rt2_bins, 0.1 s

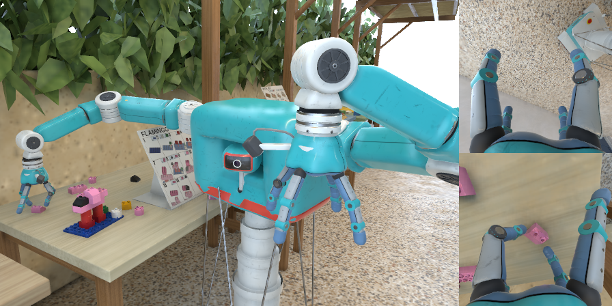R 506 -555 31, 0 0 -100, 67 -75 0, 42, tips 0 -28 123, 94 0 110, 0 28 123, -94 0 110. L 403 432 274, 0 0 -100, 0 -100 0, 126, tips 0 73 123, 73 0 123, 0 -73 123, -73 0 123. Base. Camera 811 675 482, -68 -69 -24, -71 70 1

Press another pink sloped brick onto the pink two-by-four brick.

0 128 128 125 127 127 128 184 128 128 128 128 128 128 128 127 129 128 128 128 128 128 128 128 128 128 0 128 128 128 128 128 128 128 128 128 128 128 128 128 128 128
